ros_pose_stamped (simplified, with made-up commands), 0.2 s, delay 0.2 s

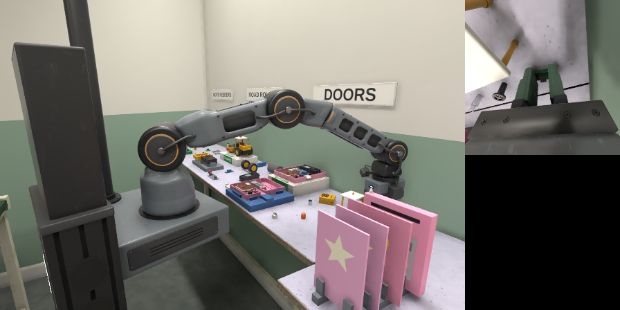R 579 -336 24, 0 0 -100, 92 -40 1, 20. Base. Camera -227 -613 385, 62 75 -23, 77 -64 -2
pose: {position: {x: 0.5785, y: -0.3365, z: 0.0240}, orientation: {x: 0.836, y: 0.549, z: 0.001, w: 0.002}}
gripper: {position: 0.0197}
base: {forward: 0.0000, left: 0.0000, turn_left: 0.000}

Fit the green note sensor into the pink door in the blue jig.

pose: {position: {x: 0.5785, y: -0.3365, z: 0.0244}, orientation: {x: 0.836, y: 0.549, z: 0.001, w: 0.003}}
gripper: {position: 0.0000}
